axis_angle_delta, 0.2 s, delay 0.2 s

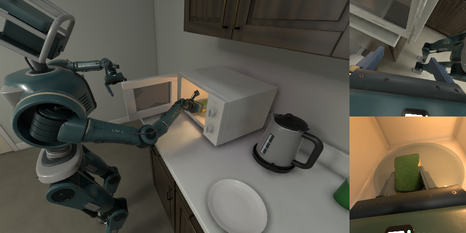R 766 -33 998, 91 21 -35, 23 -97 0, 52. L 316 263 1067, 18 -68 -71, -97 -26 0, 110. Camera 205 -732 1494, 38 74 -55, 89 -45 0

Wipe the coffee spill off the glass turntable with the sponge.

right position: 1.0 0.1 -1.8; rotation: -0.16 0.99 -0.05 4.5; gripper: 5.0
left position: 0.0 0.0 0.0; rotation: -0.32 0.95 -0.06 0.1
